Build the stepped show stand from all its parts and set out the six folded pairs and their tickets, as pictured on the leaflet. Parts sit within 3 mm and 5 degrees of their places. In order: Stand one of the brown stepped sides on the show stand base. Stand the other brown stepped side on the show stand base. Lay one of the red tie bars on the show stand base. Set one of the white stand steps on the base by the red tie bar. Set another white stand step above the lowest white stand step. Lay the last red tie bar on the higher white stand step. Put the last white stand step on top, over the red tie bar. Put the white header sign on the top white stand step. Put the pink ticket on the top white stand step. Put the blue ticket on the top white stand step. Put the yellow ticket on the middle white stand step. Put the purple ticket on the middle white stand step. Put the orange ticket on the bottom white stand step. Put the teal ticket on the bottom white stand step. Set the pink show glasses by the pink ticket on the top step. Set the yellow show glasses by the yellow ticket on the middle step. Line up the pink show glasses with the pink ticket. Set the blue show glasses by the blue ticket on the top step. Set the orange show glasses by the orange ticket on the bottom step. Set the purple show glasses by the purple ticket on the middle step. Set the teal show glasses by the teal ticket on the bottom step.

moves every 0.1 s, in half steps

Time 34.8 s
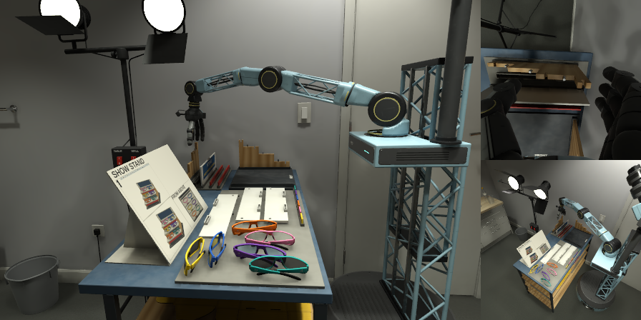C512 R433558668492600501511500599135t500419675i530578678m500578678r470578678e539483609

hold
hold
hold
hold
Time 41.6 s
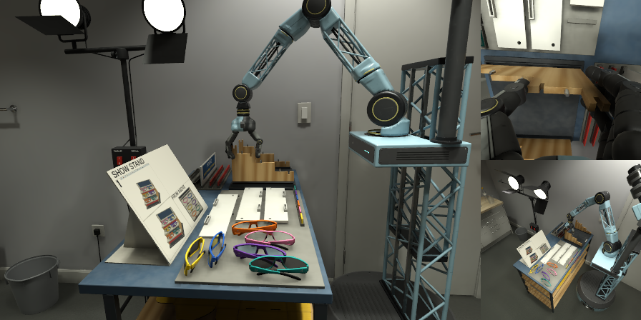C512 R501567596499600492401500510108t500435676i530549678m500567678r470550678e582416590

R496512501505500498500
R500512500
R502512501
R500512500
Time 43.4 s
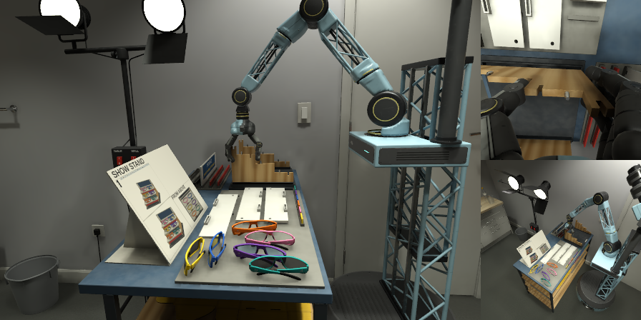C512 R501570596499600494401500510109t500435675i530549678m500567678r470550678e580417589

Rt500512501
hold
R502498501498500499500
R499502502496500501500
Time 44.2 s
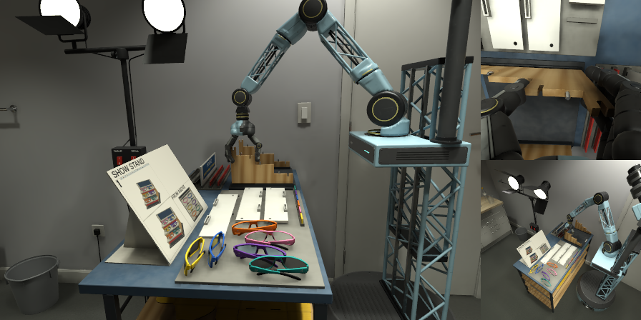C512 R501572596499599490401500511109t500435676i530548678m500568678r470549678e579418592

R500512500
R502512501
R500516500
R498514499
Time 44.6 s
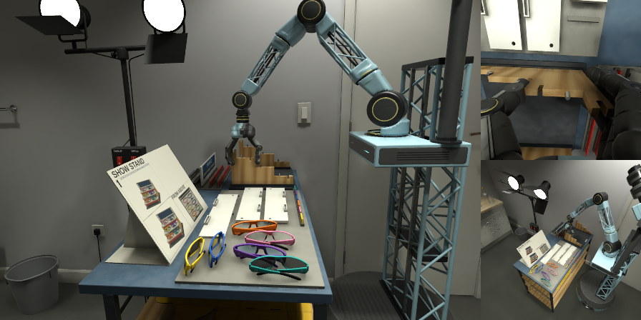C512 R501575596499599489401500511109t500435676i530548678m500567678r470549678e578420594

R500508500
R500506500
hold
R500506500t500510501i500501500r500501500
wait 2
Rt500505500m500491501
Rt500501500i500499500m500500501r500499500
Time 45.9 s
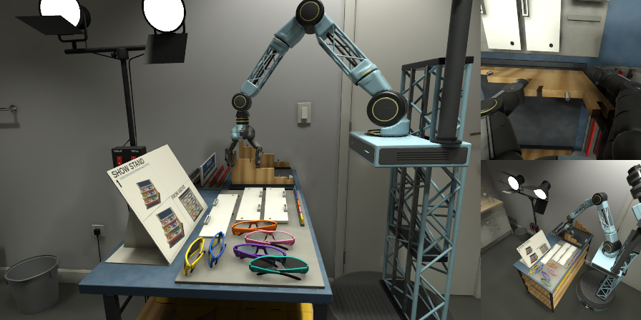C512 R501576596499599489401501511113t500434675i530550678m500570678r470551678e577421594

Rt500492500i500512500m500507500r500512500
Rt500488500i500518500m500509500r500518500
R502504501t500484499i500518500m500508500r500517500
Rt500483498m500504500
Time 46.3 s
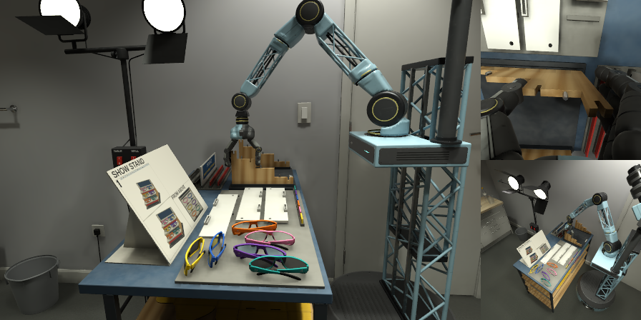C512 R500576597499599490401500511125t500431676i530567678m500579678r470568679e577421594

Rt500482497m500501500
Rm500498501
hold
R509494499m500497500
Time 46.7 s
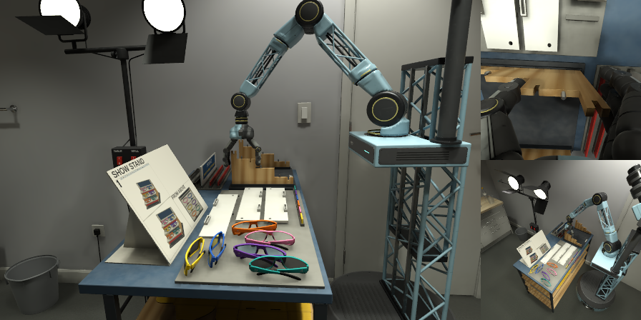C512 R499576597500599490401501511129t500427677i530572678m500580678r470572678e576421594

R509470499t500484497m500497500
R509440499m500497500
R504418499t500493498m500497500
R497412508t500509501i500497500r500498500
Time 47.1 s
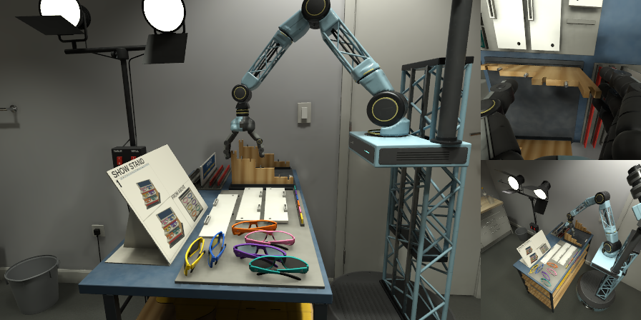C512 R501564597499599490401500511139t500414674i530572678m500576678r470572678e583415591

R488420521502500501500t500516502i500494500m500495500r500494500
R479444535t500517502i500491500m500492500r500491500
R473478544504500501500t500512501i500489500m500490500r500489500
R475502546503500503500t500508500i500489500m500489500r500489500
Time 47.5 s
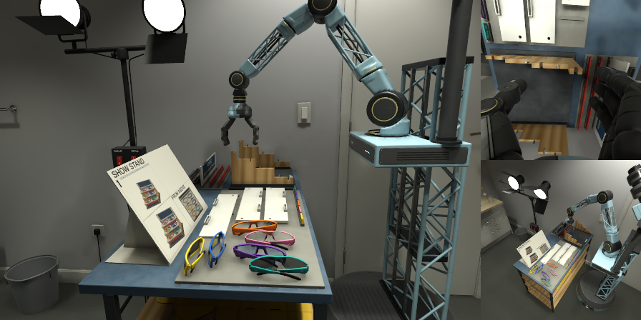C512 R497552603498600492401499511114t500430676i530563678m500568678r470564678e587413590

R477506540503500503500t500506500i500489500m500489500r500489500
R480504537t500506500i500489500m500489500r500489500
R479508535503502503500t500508500i500488500m500489500r500489500
R478508537t500509500i500488500m500489500r500488500
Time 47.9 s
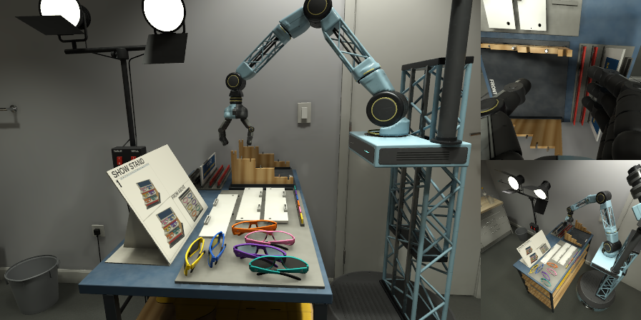C512 R492553612496600493401497512094t500437676i530549678m500554678r470550678e584416593

R481506535503500503500t500510500i500488500m500489500r500488500
R480508537506500502500t500510500i500489500m500488500r500488500
R481508535t500510500i500489500m500488500r500489500
R479508535503500503500t500510500i500488500m500488500r500489500
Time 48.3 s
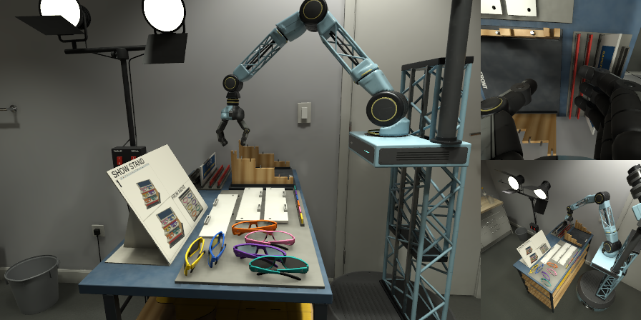C512 R487555620495600496401495512069t500448676i530536678m500540678r470536678e581419596

R481510535503500503500t500511500i500488500m500489500r500489500
R481508535503500503500t500511500i500488500m500489500r500488500
R481508535503500503500t500512500i500489500m500489500r500488500
R480510537503500503500t500512500i500494500m500488500r500494500
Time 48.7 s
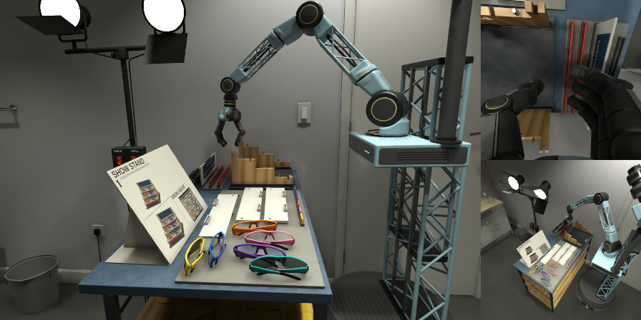C512 R483557628493600498401493512043t500460676i530521678m500527678r470522679e578423600

R481512535503500503500t500512500i500495500m500493500r500495500
R480514537505500504500t500512500m500494500e488520521
R479516539t500512500m500496500
R477520540503502503500t500503499i500498499m500497499r500497499
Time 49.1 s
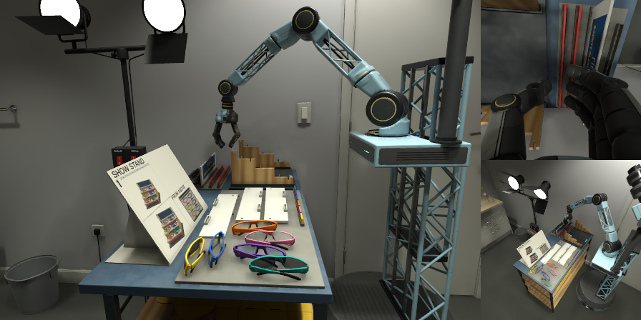C512 R478560636491600500401491511020t500474676i530517678m500518678r470517679e575427604

R479528533t500510496i500494498m500493498r500494498
R485522522504500501500t500503500i500501500m500499500r500499500
R494510511t500502500i500499500r500499500
Rt500509498i500497499m500496499r500497499
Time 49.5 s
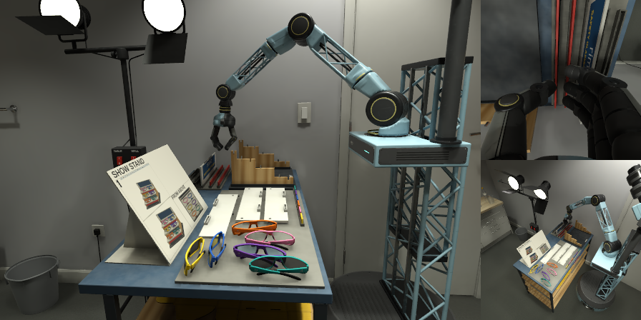C512 R475564642490599502401490512012t500480675i530515678m500515678r470514678e572432607

Rt500501500i500502500m500501500r500502500
Rt500500501
R500504500i500503501m500503501
R500514500e501514503
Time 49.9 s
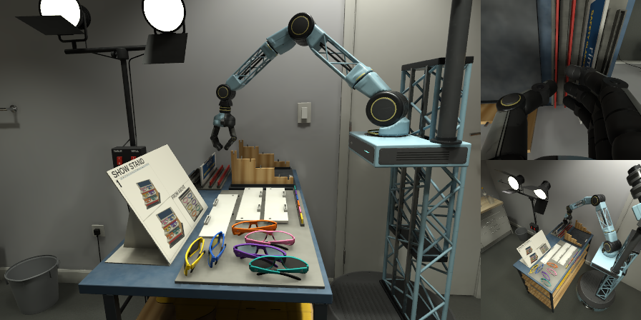C512 R475564642490599502401490512011t500482675i530516678m500516678r470516678e572432606

R500530500e504530501
R502542501e502542501
R501550498e497546501
R501550498e497544501
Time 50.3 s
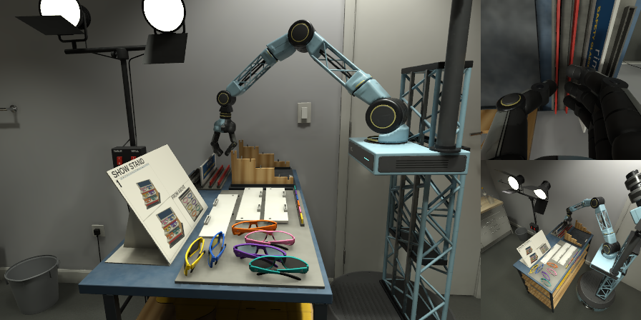C512 R475573642490599502401490512012t500481676i530516678m500516678r470516678e572440607

R500544500e500542500
R500540500e500542500
R500540500e500542500
R500540500e500540500
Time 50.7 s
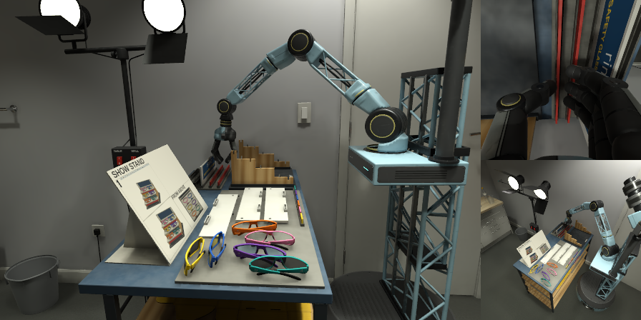C512 R475583642490599502401490512012t500481676i530516678m500516678r470516678e571449607

R500538500e500540500
R500538500e500540500
R500532500e503536499
R500518500e505524498
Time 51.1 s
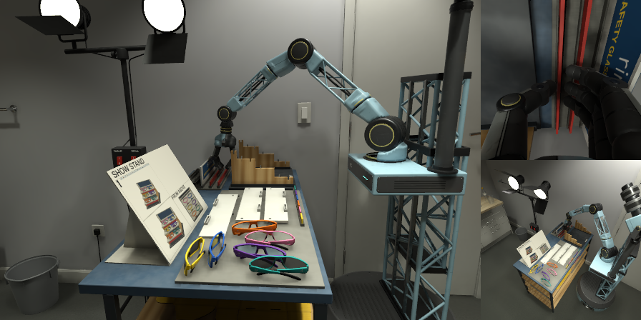C512 R475591642490599502401490512012t500481676i530516678m500516678r470516678e572458607

Re503510497
hold
hold
hold
hold
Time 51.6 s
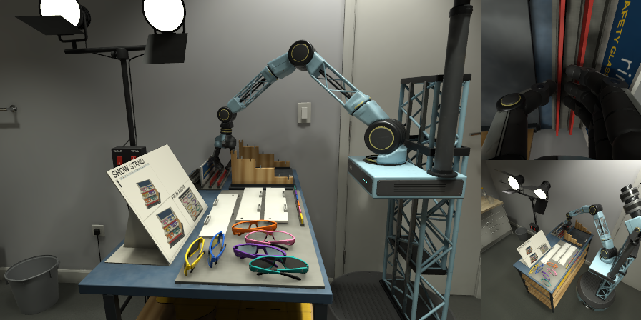C512 R475592642490599502401490512012t500481676i530516678m500516678r470516678e572459607

R500510500
R501520498
R501526498497500501500
R500524500
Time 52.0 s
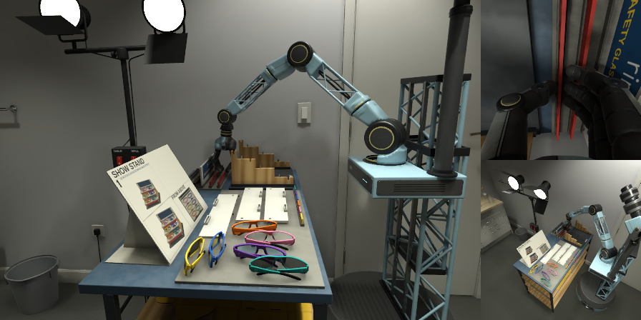C512 R475595641490599501401490512012t500481676i530516678m500516678r470516678e571461608

R500522500
R501520498
R501512498
hold
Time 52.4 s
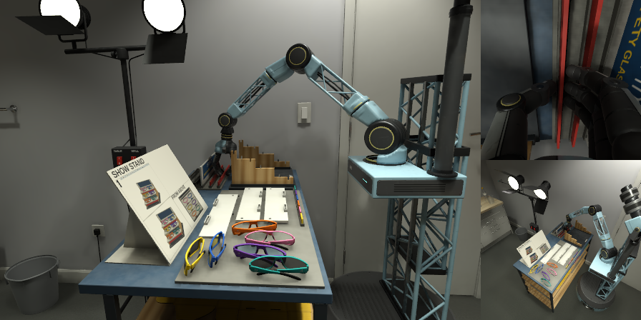C512 R475599641489599501401489512012t500481676i530516678m500516678r470516678e570462609

R500500500
Rt500503500i500497500m500496500r500497500
Rt500505500i500495500m500495500r500496500
Rt500505500i500495500m500495500r500496500
Rt500505500i500495500m500495500r500495500
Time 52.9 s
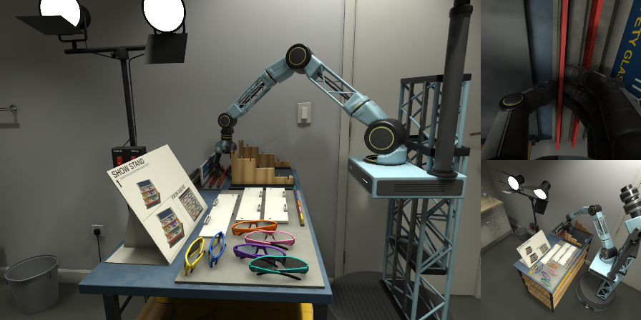C512 R475599641489599501401489512004t500485676i530513678m500512678r470513678e570462609

Rt500501500i500495500m500499500r500495500
Rt500501500i500499500m500499500r500500499
Rt500510496i500496498m500495498r500497498
Rt500519491i500492495m500490495r500492496
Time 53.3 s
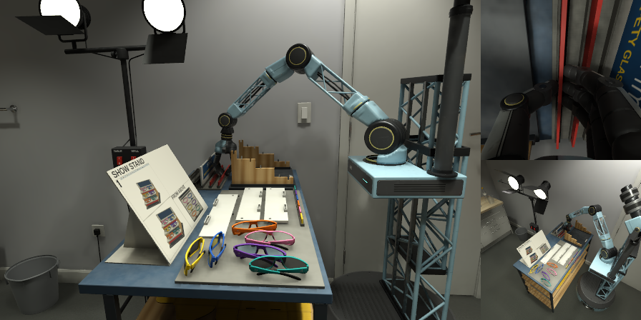C512 R475599641489599501401489512003t500485676i530511678m500511679r470512678e570462609

Rt500524488i500488494m500487494r500489495
Rt500522488r500489495
R500490500i500488495m500487495r500488496
R500476500
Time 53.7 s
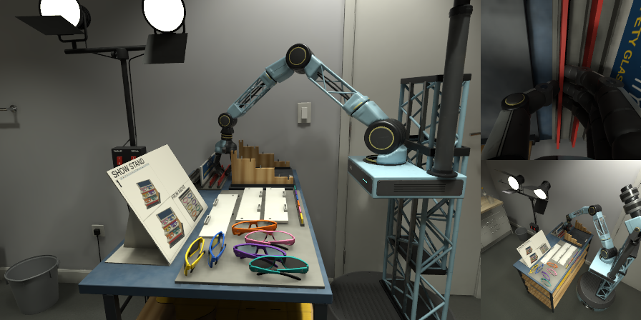C512 R475599641489599501401489512000t500488675i530511678m500511678r470511677e570462608

R500464500t500521489
R500462500
R500472500
R500488500
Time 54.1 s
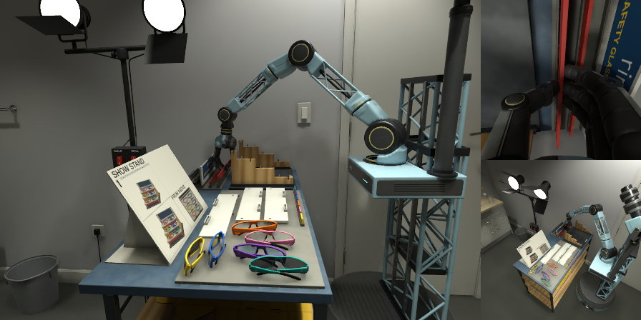C512 R475592641489599501401489512000t500487675i530511678m500511678r470511678e572459607

hold
hold
R500474500
R500444500
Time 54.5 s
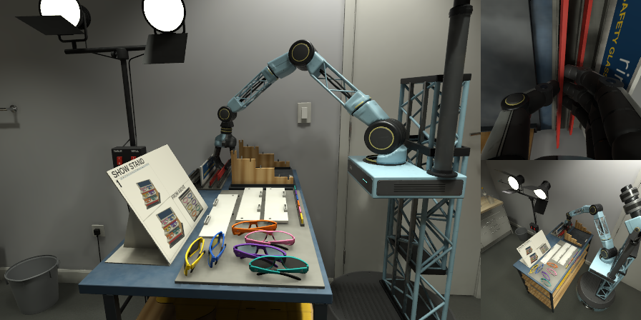C512 R475590641489599501401489512000t500487675i530511678m500511678r470511678e573458607

R503412499
R507396498
R520386499
R535386498
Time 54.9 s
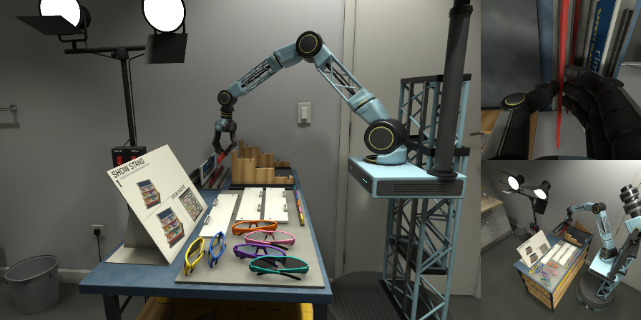C512 R477568641489599501401489512000t500487675i530511678m500511678r470511678e581449601

R560400494e560442454
R583418490e569438446
R602446484e573440440
R616470485e575446440
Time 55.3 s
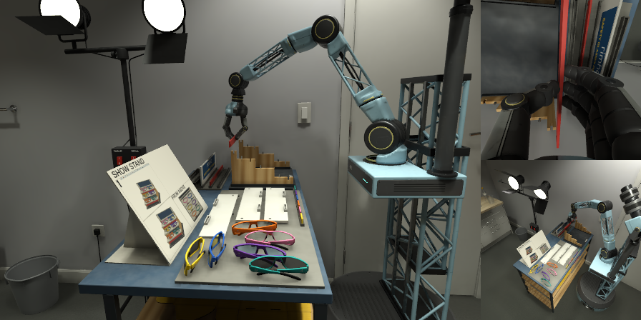C512 R494550639488599501401488512000t500487675i530511678m500511678r470511678e596436590

R619494484e573454446
R621506485e569462446
R621514485501498498500
R621516483
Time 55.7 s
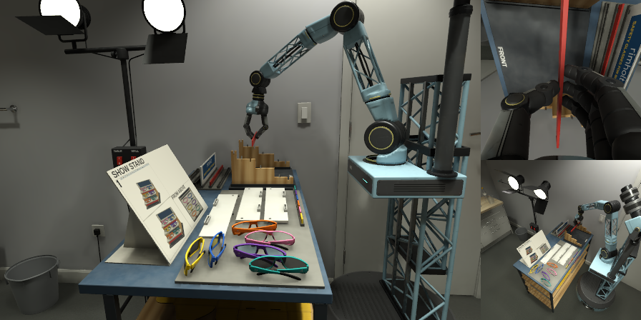C512 R520550636488599502401488511000t500487675i530511678m500511678r470511678e613427578

R621522485
R616528485
R609540487
R601550486e527492474
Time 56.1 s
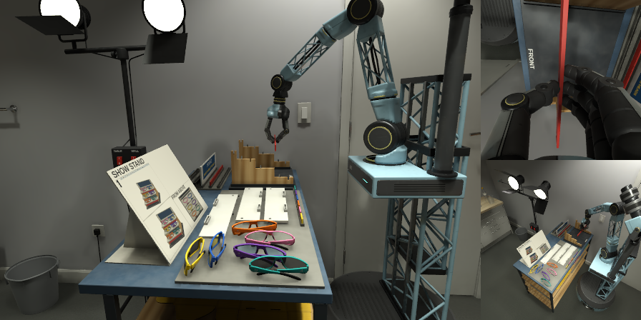C512 R546557632488599502401488511000t500487675i530511678m500511678r470511678e626422570

R583562488
R564572489
R544582497
R524586498
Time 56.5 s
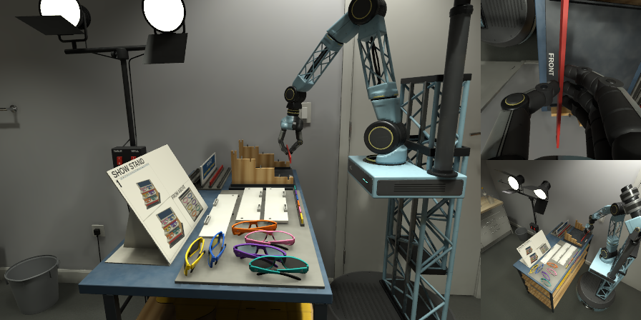C512 R560573630489599501401488511000t500487675i530511678m500511678r470511678e625423571

R511574498m500486494r500488494
R505556498
R503530499
R500510500
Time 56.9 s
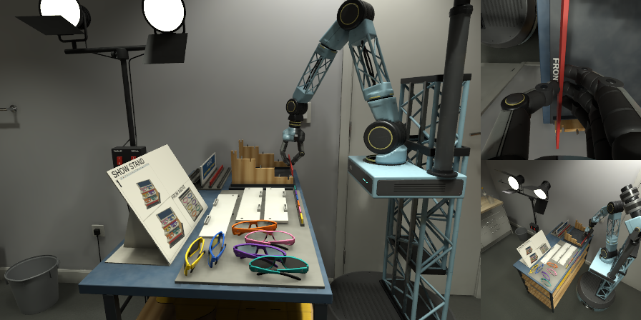C512 R562585630489599501401489511000t500487675i530511678m500511678r470511677e618425578

hold
hold
R498506499
R498512499
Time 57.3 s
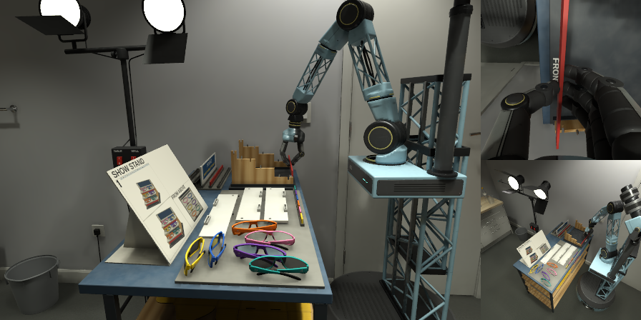C512 R562586630489599501401489511000t500487675i530511678m500511678r470511677e618426578

R494508500
R490502503
R490500505
R490500505
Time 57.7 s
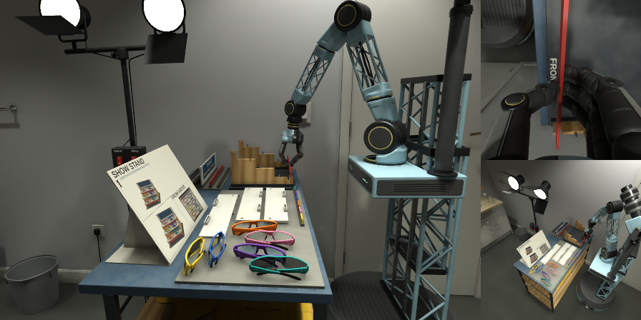C512 R560587631489599501401489511000t500487675i530511678m500511678r470511677e616426580

R490500505
R490500505
R493506502
R497512497
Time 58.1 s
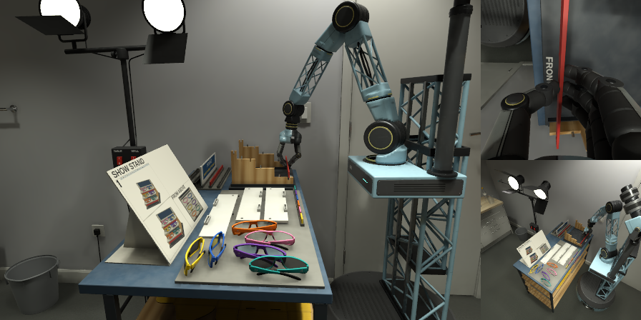C512 R558588632489599501401489511000t500488675i530511678m500511678r470511677e614427581

R499518496
R501522498
R498524499
R494524498
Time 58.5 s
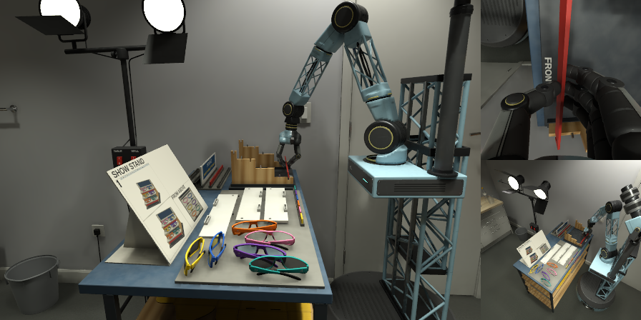C512 R557588632489599502401489511000t500490673i530512678m500512678r470513677e613427581

R494522498
R496522499
R498518499
R503522499
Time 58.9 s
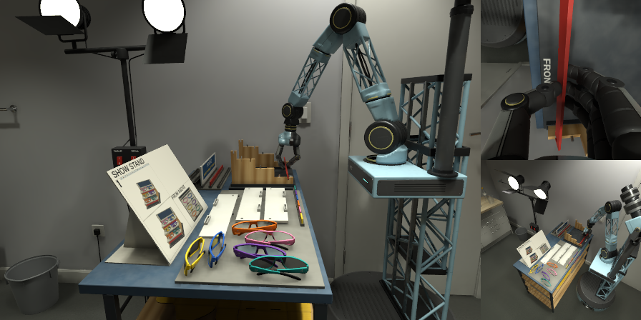C512 R557590631489599502401489511000t500491672i530513678m500513679r470513678e612428582

R503526499
R501528498
R498522499m500485493r500487495
hold
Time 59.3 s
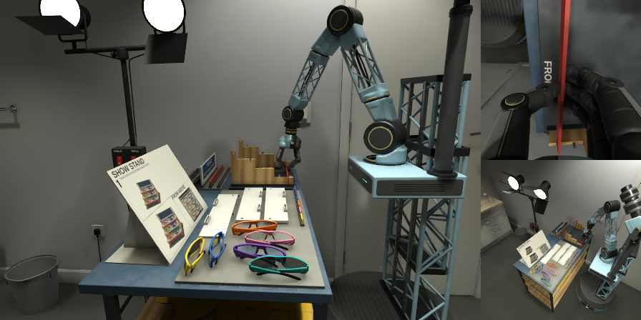C512 R557594631489599502401489511000t500490673i530512678m500512679r470513677e610429584

hold
R497490501
R497474501
R499464502
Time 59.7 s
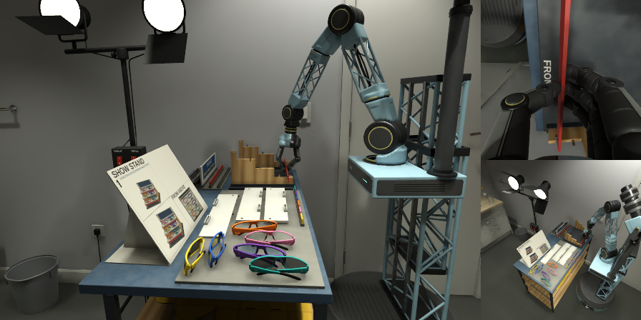C512 R557591631489599502401489511000t500490673i530512678m500512679r470513678e612428583

R502464501
R502478501
hold
hold
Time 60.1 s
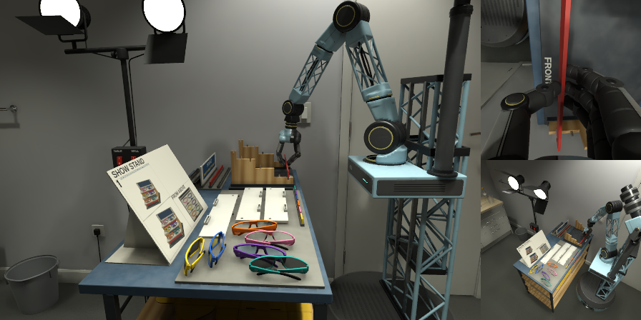C512 R557586631489599501401489511000t500490673i530512678m500512679r470513678e615427580

hold
R512480496499500504500
R522468493498500510500t500520490m500486494e538484467
R526492493500500511500e519492477
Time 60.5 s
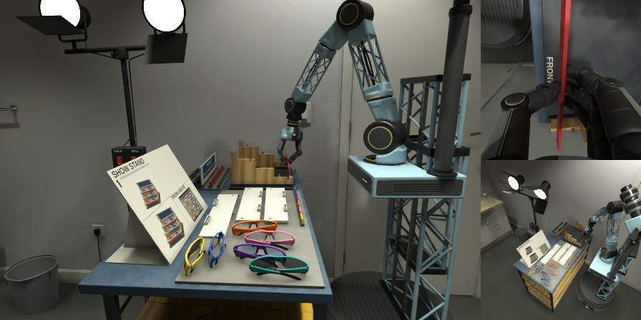C512 R560583631485599501402485511000t500490673i530512678m500512679r470513678e619425576

R519524494499500508500e495502502
R511526500
hold
hold
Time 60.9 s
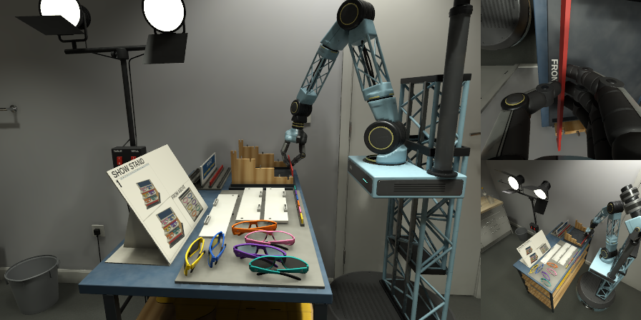C512 R562586630482598500402482511000t500490673i530512678m500513679r470513678e618425577

hold
R499508502502502501500
R498514499
R494510500
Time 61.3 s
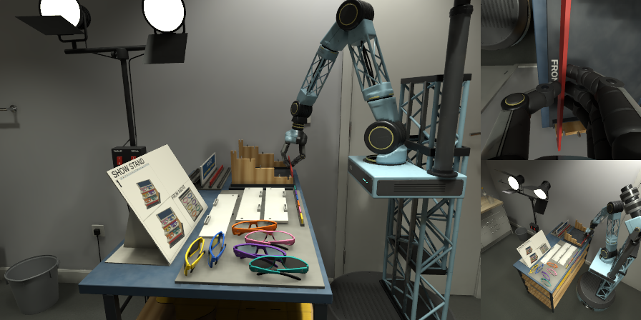C512 R562588630482598501402482512000t500490673i530512678m500513679r470513678e617426578

R490504503
R490502505
R489500507
R489500507
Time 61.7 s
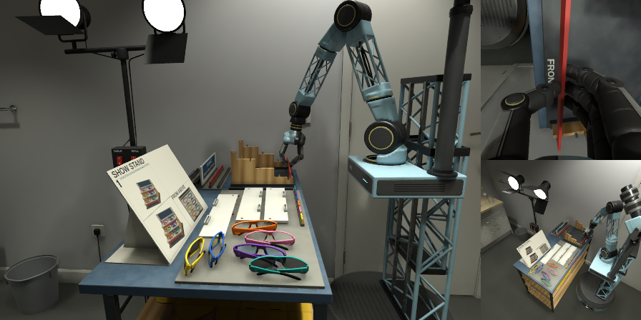C512 R560588631482598501402482512000t500490673i530512678m500513679r470513678e616426579

R492500505
R495504502
R497506497
R499506497
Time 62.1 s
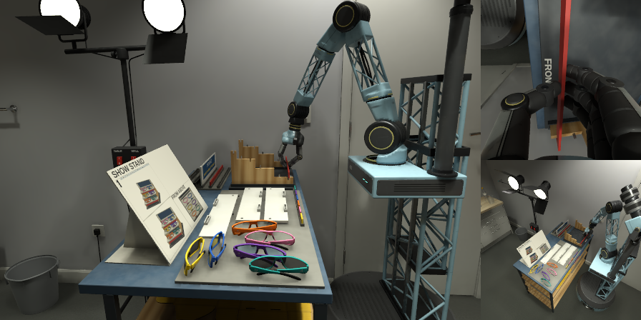C512 R559589631482598501402482512000t500490673i530512678m500513679r470513678e615427579

hold
hold
hold
R500504500
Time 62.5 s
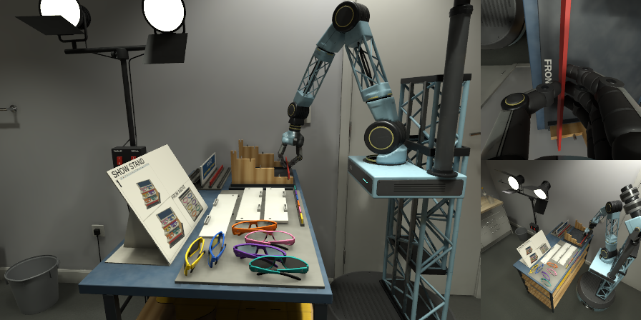C512 R559589631482598501402482512000t500490673i530512678m500513679r470513678e614427580

R500508500497498501500
R500510500
R498512499500500500500
R496510499
